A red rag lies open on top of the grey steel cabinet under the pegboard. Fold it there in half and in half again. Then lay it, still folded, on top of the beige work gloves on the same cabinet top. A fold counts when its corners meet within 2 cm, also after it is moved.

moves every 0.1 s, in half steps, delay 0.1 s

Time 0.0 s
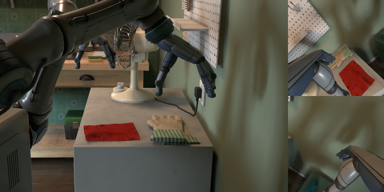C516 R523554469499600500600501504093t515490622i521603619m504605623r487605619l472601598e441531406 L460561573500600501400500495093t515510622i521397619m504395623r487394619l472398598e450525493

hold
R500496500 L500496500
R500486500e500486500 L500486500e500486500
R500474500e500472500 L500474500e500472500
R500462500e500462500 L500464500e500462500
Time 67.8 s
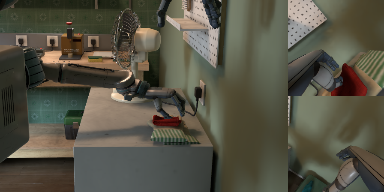C516 R523516469499600500600501504093t515490622i521603619m504605623r487605619l472601598e441493406 L529608586552585490417553516028t515474622i521430623m504431623r487430619l473429608e403566576

L490500515
L491498513
L493494515
L496488517
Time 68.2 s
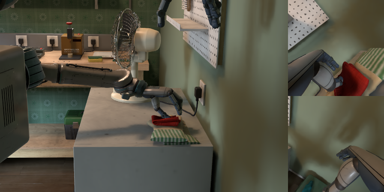C516 R523516469499600500600501504093t515490622i521603619m504605623r487605619l472601598e441493406 L527608590552585490417553516028t515474622i521430623m504431623r487430619l473429608e402567575

L497482516
L500474513
L501470511
L500482506
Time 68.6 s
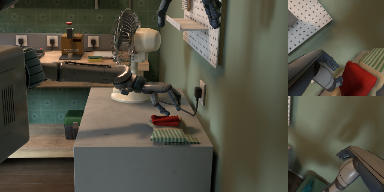C516 R523516469499600500600501504093t515490622i521603619m504605623r487605619l472601598e441493406 L526603593552585490417553516028t515474622i521430623m504431623r487430619l473429608e402565576

hold
hold
hold
L506504487
L509508474
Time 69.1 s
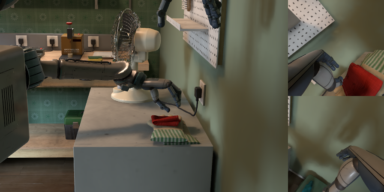C516 R523516469499600500600501504093t515490622i521603619m504605623r487605619l472601598e441493406 L526602593552585490417553516028t515474622i521430623m504431623r487430619l473429608e402564576

L508516472
L504524480
L503526487
L501522496
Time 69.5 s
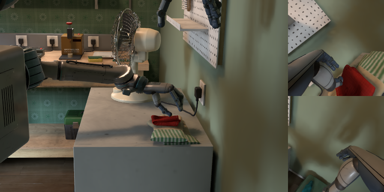C516 R523516469499600500600501504093t515490622i521603619m504605623r487605619l472601598e441493406 L528606588552585490417553516028t515474622i521430623m504431623r487430619l473429608e403565576

L496512505
L492504509e495514496
L491500511
L491500511
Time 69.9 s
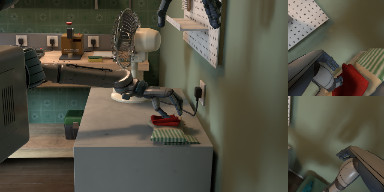C516 R523516469499600500600501504093t515490622i521603619m504605623r487605619l472601598e441493406 L527608589552585490417553516028t515474622i521430623m504431623r487430619l473429608e402568575

L491500511
L492500512
L492500512
L491500511
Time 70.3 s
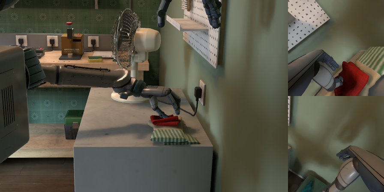C516 R523516469499600500600501504093t515490622i521603619m504605623r487605619l472601598e441493406 L525608591552585490417553516028t515474622i521430623m504431623r487430619l473429608e401569575

hold
hold
hold
L500484500
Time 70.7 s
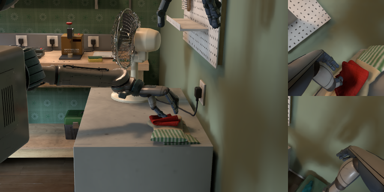C516 R523516469499600500600501504093t515490622i521603619m504605623r487605619l472601598e441493406 L524608592552585490417553516028t515474622i521430623m504431623r487430619l473429608e400569575

L501468498
L505464488500494506500
L510468477501488511500
L514476465501484514500
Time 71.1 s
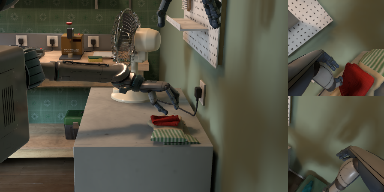C516 R523516469499600500600501504093t515490622i521603619m504605623r487605619l472601598e441493406 L525602591550586492415551513028t515474622i521430623m504431623r487430619l473429608e400560576

L517484459503482515500
L518492458503484515500e529400504
L514498465501486514500e537408497
L512500474499490510500e534428495
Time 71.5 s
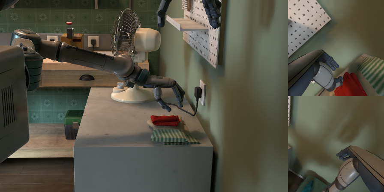C516 R523516469499600500600501504093t515490622i521603619m504605623r487605619l472601598e441493406 L528599583541591499409541503028t515474622i521430623m504431623r487430619l473429608e406539577

L506504487e520462496
Le506494500
hold
hold
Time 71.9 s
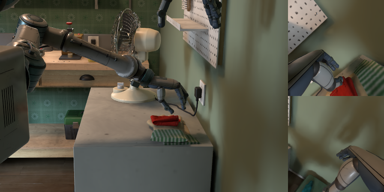C516 R523516469499600500600501504093t515490622i521603619m504605623r487605619l472601598e441493406 L529599581538593500407538501028t515474622i521430623m504431623r487430619l473429608e408535576

L505510488500498500500
L514520475e536462495
L515532473499502502500
L512534484
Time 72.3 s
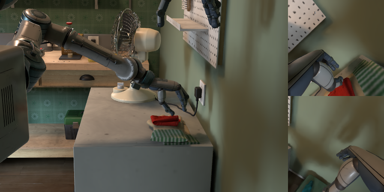C516 R523516469499600500600501504093t515490622i521603619m504605623r487605619l472601598e441493406 L531602578538593500407538500028t515474622i521430623m504431623r487430619l473429608e414531576

L504532498
L499522507
L496516510
L499508510
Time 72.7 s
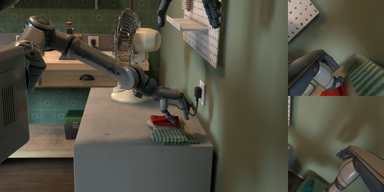C516 R523516469499600500600501504093t515490622i521603619m504605623r487605619l472601598e441493406 L531608577537593500407537500027t515473622i521430623m504431623r487430619l473429608e414536578

L500506513500498500500
L500506516
L498504514
L497504513
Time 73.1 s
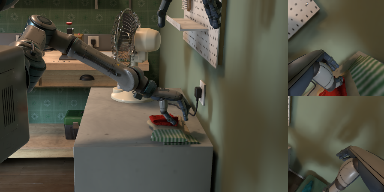C516 R523516469499600500600501504093t515490622i521603619m504605623r487605619l472601598e441493406 L531609580538593500407538499027t515473622i521430623m504431623r487430619l473429608e415534577

L498506511
L501506508t499502501
L501506508t498503501
Lt498504501
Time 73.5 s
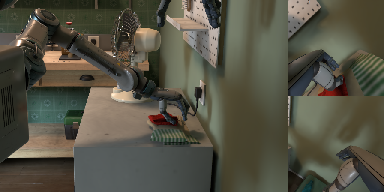C516 R523516468499600500600501504093t515490622i521603619m504605623r487605619l472601598e441493406 L531609582538593500407538500026t517472622i521430623m504431623r487430619l473429608e418530576

Lt497505501
hold
L500504503t496506501
L500496503t495506501
